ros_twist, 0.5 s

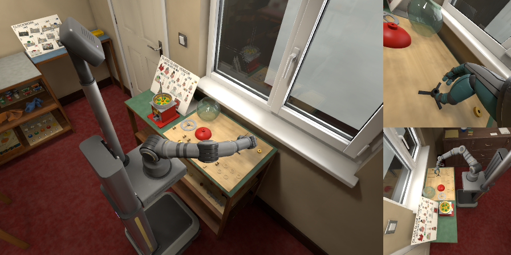R 536 -159 861, -11 18 -98, 86 51 0, 32, tips 13 17 105, 20 62 106, 5 61 105. Base. Camera -232 -569 1920, 46 49 -74, 73 -68 0

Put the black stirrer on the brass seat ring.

twist: {linear: {x: -0.001, y: 0.003, z: -0.001}, angular: {x: 0.00, y: 0.00, z: 0.00}}
gripper: {position: 0.032}
thumb: {thumb_x: 0.000, thumb_y: 0.000, thumb_z: 0.000}
index: {index_x: 0.000, index_y: 0.000, index_z: 0.000}
middle: {middle_x: 0.000, middle_y: 0.000, middle_z: 0.000}
cmd_vel: {linear: {x: 0.000, y: 0.000}, angular: {z: 0.000}}
